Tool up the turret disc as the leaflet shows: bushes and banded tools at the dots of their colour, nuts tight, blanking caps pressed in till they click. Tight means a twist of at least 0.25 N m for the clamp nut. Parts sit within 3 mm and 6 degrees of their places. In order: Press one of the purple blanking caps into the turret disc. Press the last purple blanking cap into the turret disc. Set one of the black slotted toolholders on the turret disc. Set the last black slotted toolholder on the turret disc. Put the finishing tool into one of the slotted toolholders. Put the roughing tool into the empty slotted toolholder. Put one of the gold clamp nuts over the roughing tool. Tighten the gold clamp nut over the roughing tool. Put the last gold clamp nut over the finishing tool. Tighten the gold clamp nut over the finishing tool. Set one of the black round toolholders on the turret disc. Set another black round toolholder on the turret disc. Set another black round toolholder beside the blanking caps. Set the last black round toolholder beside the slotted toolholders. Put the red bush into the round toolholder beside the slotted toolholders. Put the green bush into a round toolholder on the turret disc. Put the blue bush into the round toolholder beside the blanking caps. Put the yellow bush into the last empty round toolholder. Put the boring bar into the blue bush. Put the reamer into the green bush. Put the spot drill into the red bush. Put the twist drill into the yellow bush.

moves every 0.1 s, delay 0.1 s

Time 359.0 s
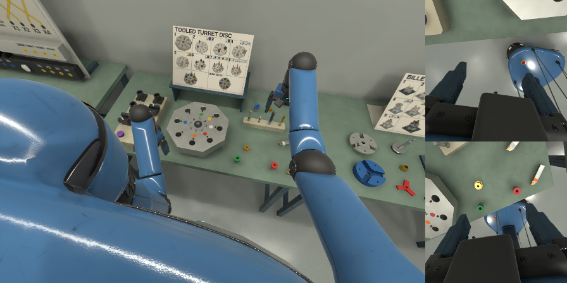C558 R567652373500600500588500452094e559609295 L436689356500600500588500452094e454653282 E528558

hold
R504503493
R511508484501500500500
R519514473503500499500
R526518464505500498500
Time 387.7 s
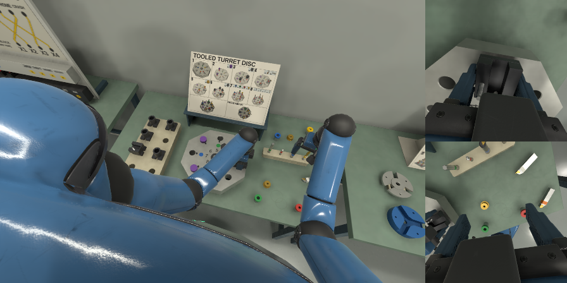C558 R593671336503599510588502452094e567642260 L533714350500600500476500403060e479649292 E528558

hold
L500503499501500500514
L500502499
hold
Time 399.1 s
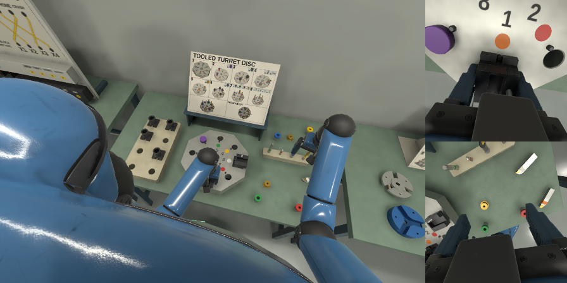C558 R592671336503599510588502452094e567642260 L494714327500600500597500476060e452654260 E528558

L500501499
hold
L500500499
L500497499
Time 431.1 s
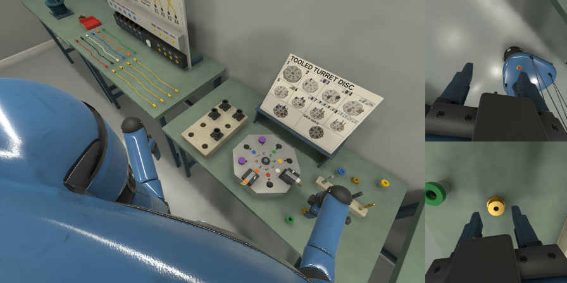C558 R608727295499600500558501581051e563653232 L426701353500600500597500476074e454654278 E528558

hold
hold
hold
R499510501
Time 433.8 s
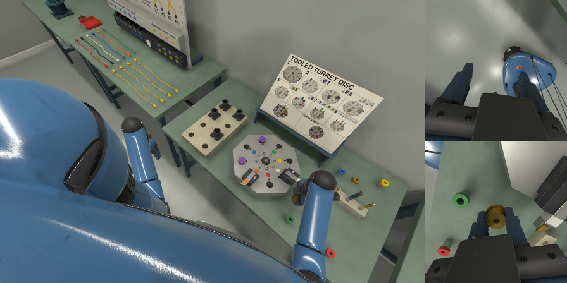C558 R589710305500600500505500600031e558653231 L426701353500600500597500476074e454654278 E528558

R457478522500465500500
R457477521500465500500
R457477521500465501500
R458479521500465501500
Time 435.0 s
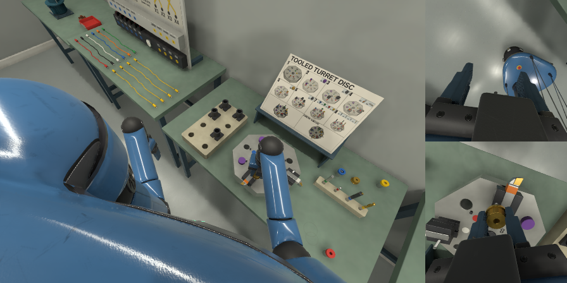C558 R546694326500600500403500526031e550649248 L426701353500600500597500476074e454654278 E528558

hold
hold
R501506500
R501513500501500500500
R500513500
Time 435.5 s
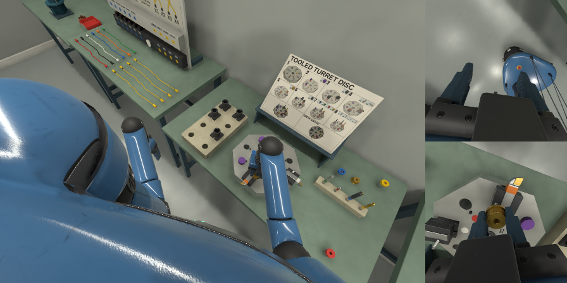C558 R546695326500600500403500526031e551649248 L426701353500600500597500476074e454654278 E528558

R500510500
R500510499
R500510499
hold
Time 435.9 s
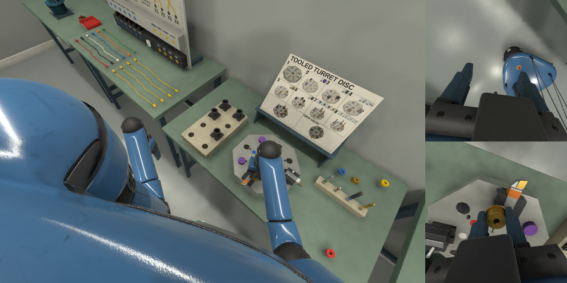C558 R546700327500600501403500526031e550650247 L426701353500600501597500476074e454654278 E528558

R500501500
hold
hold
R500501500500524500500
R500501500500549500500
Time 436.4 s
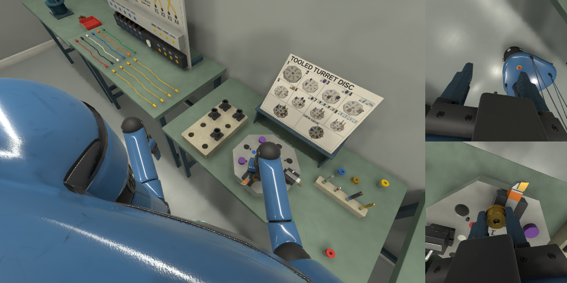C558 R546702327500600501403500526031e551650247 L426701353500600501597500476074e454654279 E528558

R501501500500557500500
R501501500500557500500
R501501500500557500500
R501501500500558500500
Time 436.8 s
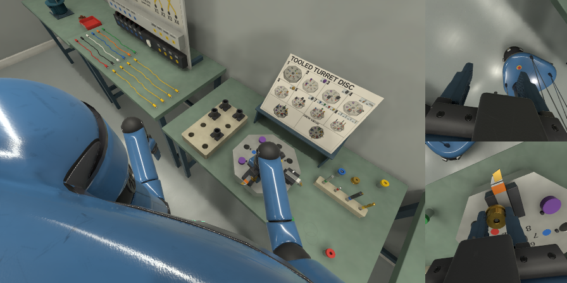C558 R547702327500600500451500587031e551650247 L426701353500600501597500476074e454654279 E528558

R501501499500558500500
R501500499500558500500
R501500499500558500500
R501500499500558500500
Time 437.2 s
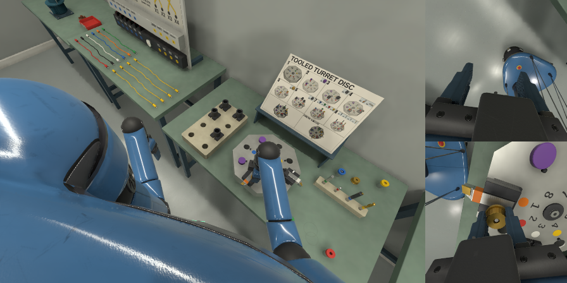C558 R546702326500600500536500593031e551649247 L426701353500600500597500476074e454654278 E528558

R501500499500558500500
R501500499500558500500
R501500499500558500500
R501500499500557500500
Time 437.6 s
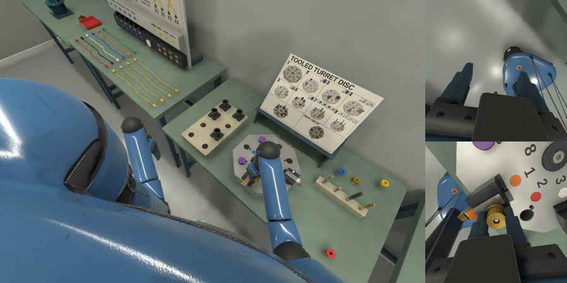C558 R547703327500600500595500532031e551649247 L426701353500600500597500476074e454654278 E528558

R500500498500558500500
R500500498500558500500
R500500499500557500500
R500500499500558500500
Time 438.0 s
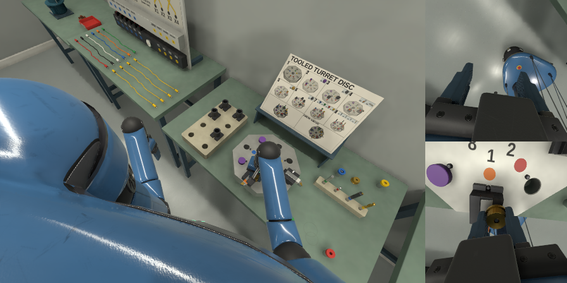C558 R546703326500600500585500447031e551649247 L426701353500600500597500476074e454654278 E528558

R500500499500558500500
R500500499500557500500
R500500499500557500500
R500500499500557500500
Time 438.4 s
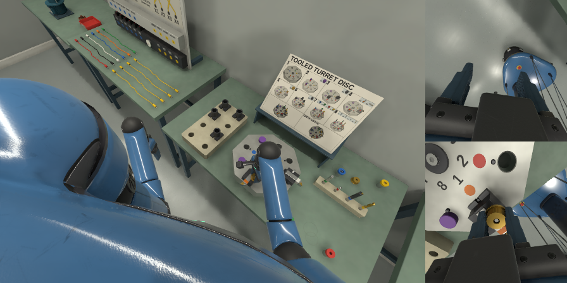C558 R547703327500600500513500401031e551649247 L426701353500600500597500476074e454654278 E528558

R500500499500557500500
R500500499500557500500
R500500500500557500500
R500500500500553500515
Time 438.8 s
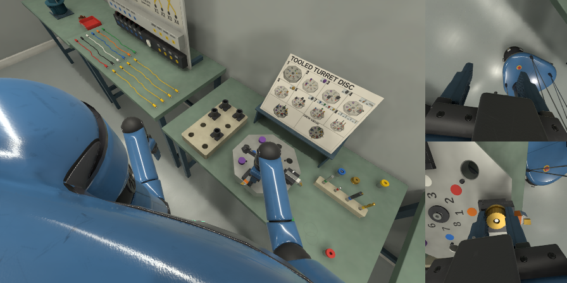C558 R547703326500600500432500427031e551650246 L426701353500600500597500476074e454654278 E528558

R500500500500535500500
R500500500500514500500
R500500500500504500500
hold
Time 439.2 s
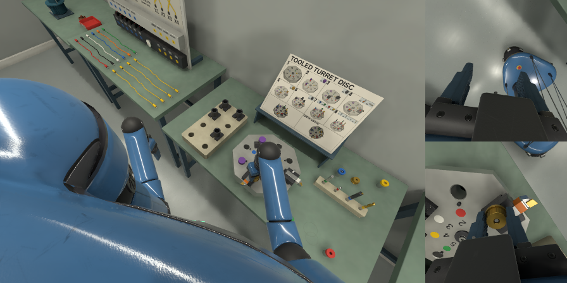C558 R547703326500600500404500472041e551650247 L426701353500600501597500476074e454654278 E528558

hold
hold
hold
R500499500500475500500
R500499500500450500500
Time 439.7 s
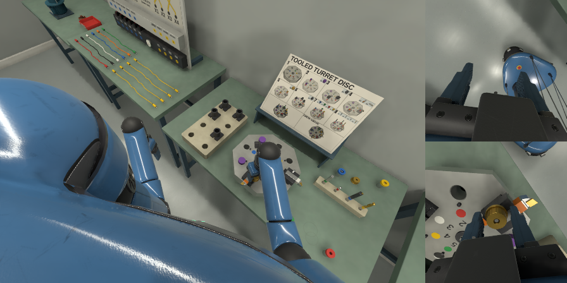C558 R547703326500600500405500468046e551650247 L426701353500600501597500476074e454654278 E528558

R500500500500443500500
R500500500500443500500
R500500500500442500500
R500500500500442500500
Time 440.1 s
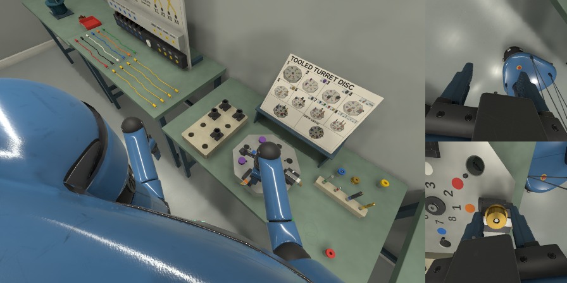C558 R546703326500600500464500407046e551650247 L426701353500600500597500476074e454654278 E528558

R500499499500442500500
R500499499500442500500
R500500500500442500500
R500500500500443500500
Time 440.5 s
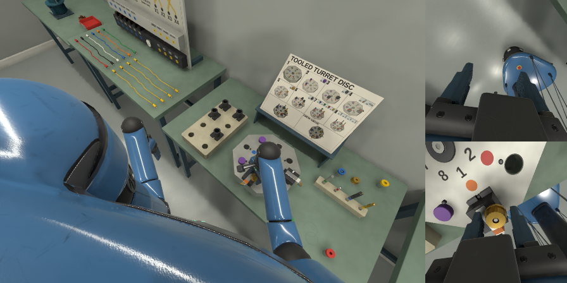C558 R547703326500600500550500414046e551650247 L426701353500600501597500476074e454654278 E528558

R500500500500443500500
R500500500500442500500
R500500500500442500500
R500499500500442500500
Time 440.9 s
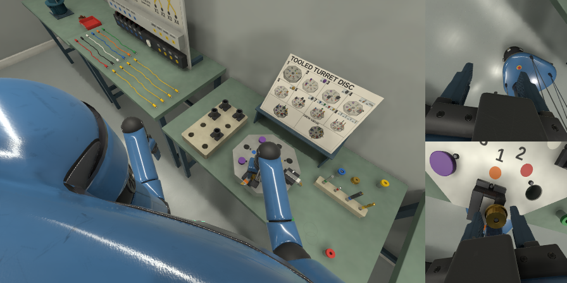C558 R546703326500600500599500485046e551650247 L426701353500600500597500476074e454654278 E528558

R500499500500443499500
R500500500500443499500
R500500500500442500500
R500500500500442500500
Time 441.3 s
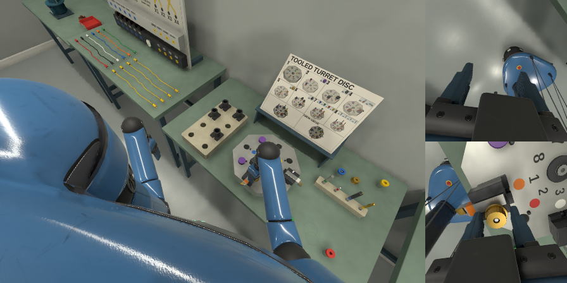C558 R546703326501600500574500567046e550650247 L426701353500600501597500476074e454654278 E528558

R500500500500442500500
R500500499500442500500
R500499499500443500500
R500500500500443500500
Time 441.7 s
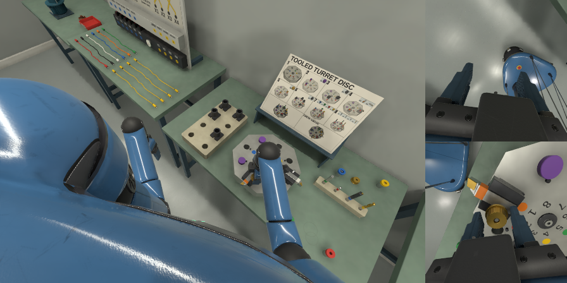C558 R546703326500600500494500600046e551650247 L426701353500600500597500476074e454654278 E528558

R500500500500442500500
R500500500500442500500
R500499500500442500500
R500499500500446500475
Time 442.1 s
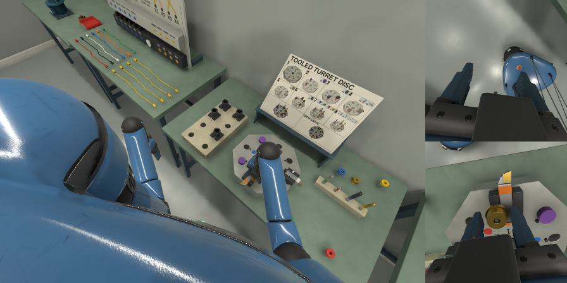C558 R546703326500600500419500558046e551650247 L426701353500600501597500476074e454654278 E528558

R500500500500465500500
R500500500500486500500
R500500500500496500500
hold
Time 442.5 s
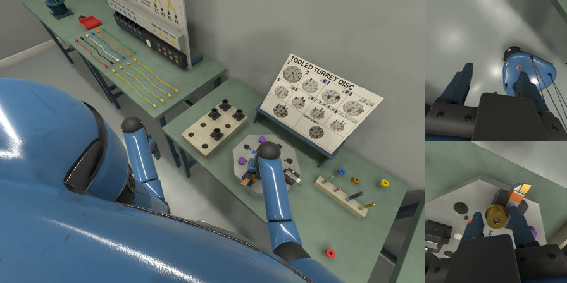C558 R546703326500600500402500518040e551649247 L426701353500600501597500476074e454654278 E528558

hold
hold
hold
R500500500500525500500
R500500500500550500500
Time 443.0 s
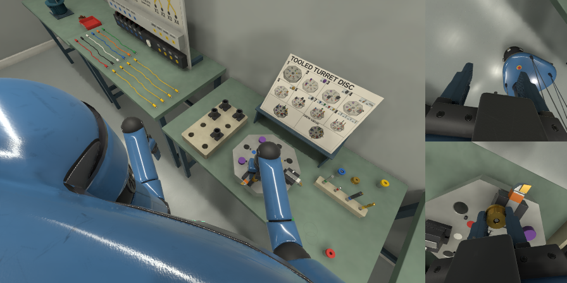C558 R546703327500600500403500523031e551649247 L426701353500600501597500476074e454654278 E528558

R500500500500557500500
R501500500500557500500
R501500500500558500500
R501500500500558500500
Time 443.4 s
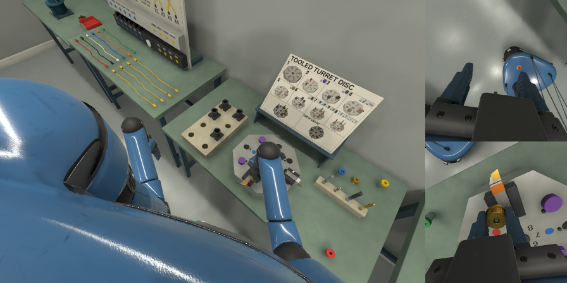C558 R547703327500600500455500589031e551649247 L426701353500600501597500476074e454654278 E528558

R501500500500558500500
R501500499500558499500
R501500499500558499500
R501500499500558500500
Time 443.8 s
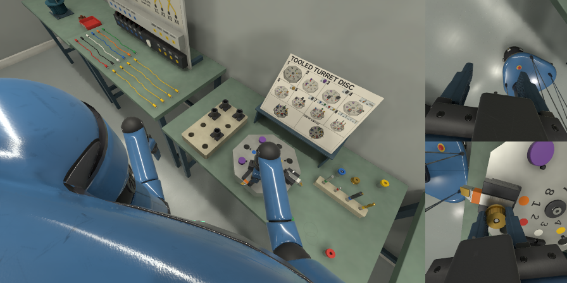C558 R547703326500600500542500591031e551650247 L426701353500600500597500476074e454654278 E528558

R501500499500558500500
R501500499500558500500
R500500499500558500500
R500500499500558500500
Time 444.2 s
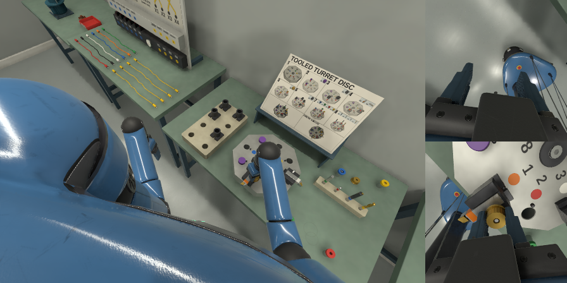C558 R547703326500600500597500524031e551650247 L426701353500600500597500476074e454654278 E528558

R500500499500558500500
R500500499500558500500
R500500499500557500500
R500500499500557500500
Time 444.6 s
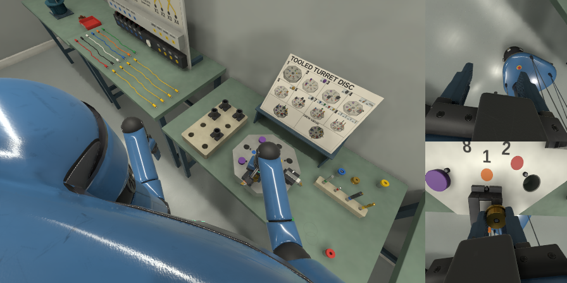C558 R546703326500600500580500440031e551650247 L426701353500600500597500476074e454654278 E528558

R500500499500558500500
R500500499500558500500
R500500499500558500500
R500500499500558500500
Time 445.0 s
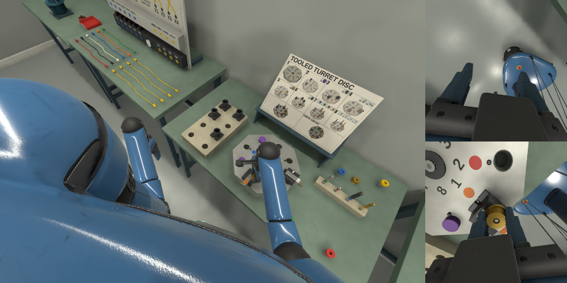C558 R546703326500600500515500401031e551649247 L426701353500600500597500476074e454654278 E528558

R500500499500558500500
R500500499500558500500
R500500499500558500500
R500500500500554500515
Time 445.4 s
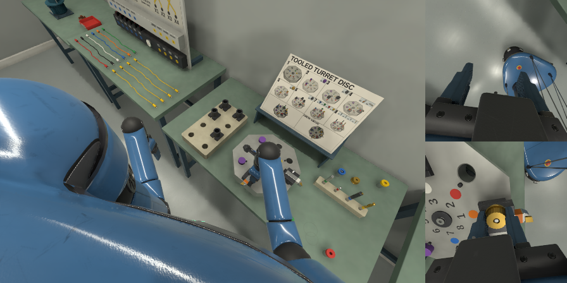C558 R547703326500600500424500435031e551650247 L426701353500600500597500476074e454654278 E528558

R500500500500535500514
R500500500500514500500
R500500500500504500500
R500499500
